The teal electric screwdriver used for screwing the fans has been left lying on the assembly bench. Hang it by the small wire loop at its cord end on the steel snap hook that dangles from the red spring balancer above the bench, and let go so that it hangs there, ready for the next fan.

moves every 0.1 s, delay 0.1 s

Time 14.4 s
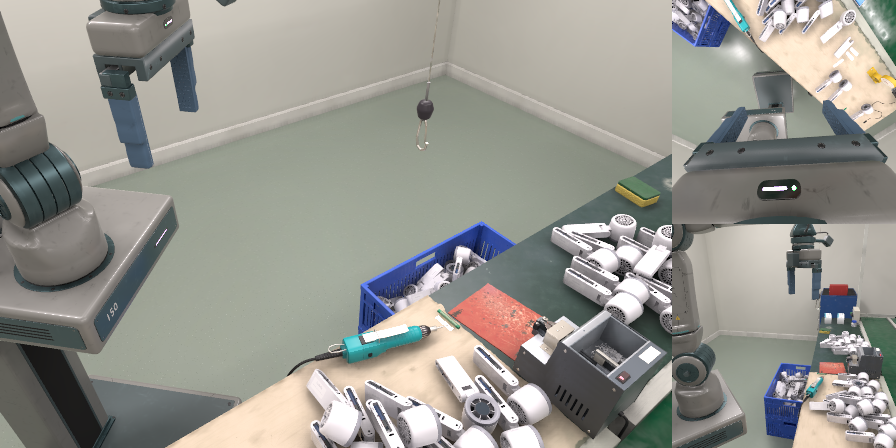C539 R453565372500600499485500401110e380520420

hold
R503507502500499500500
R508518506500497500493
R514531511500495500500
R520541514500494500496
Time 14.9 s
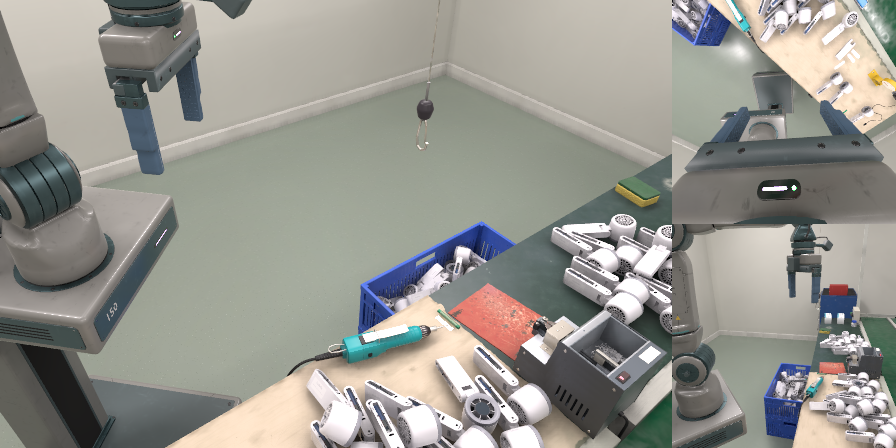C539 R455569374500600499487499401103e381520420

R523547516500493500500
R524550517500492500495
R524551518500492500500
R524550518500493500496
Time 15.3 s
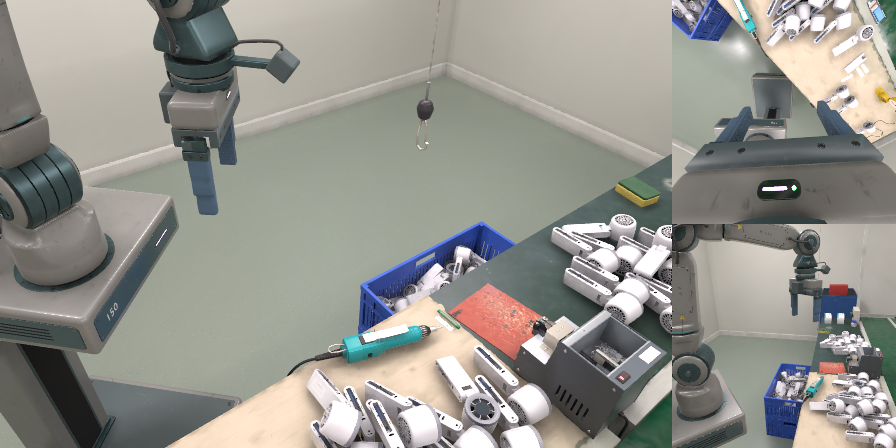C539 R464588380500600499497499400094e385520418

R524550518501493499500
R525550518501493499496
R525550518500493500500
R526549518500493500496
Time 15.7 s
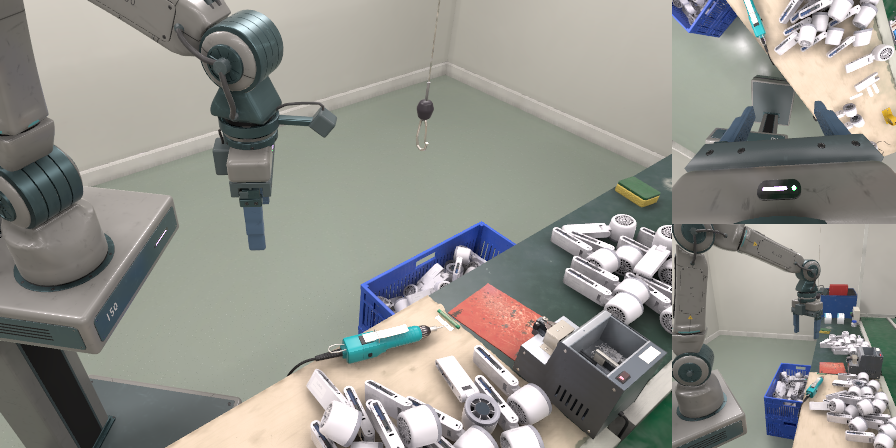C539 R474608387500600500507500400086e394521414

R526549519500493500500
R526549519500493499496
R527549519500493499500
R528548519500494499496
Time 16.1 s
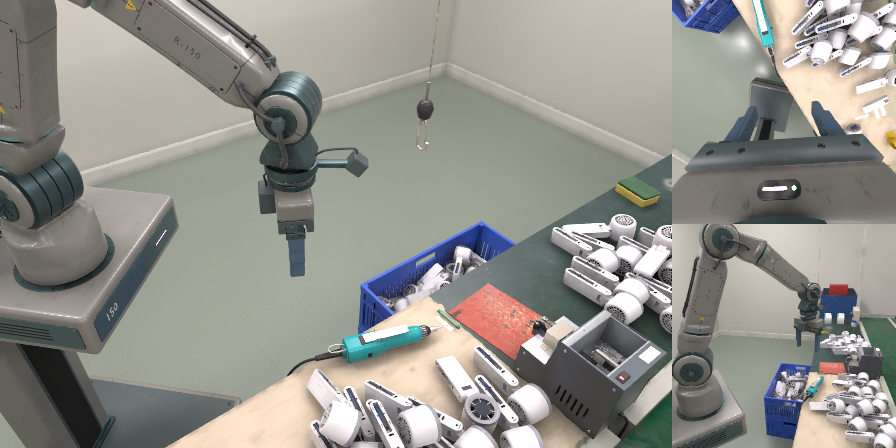C539 R485628395500600500517500401078e409525409

R528548519500495500500
R527548518500495500500
R525550517500495500500
R523551516500496499497
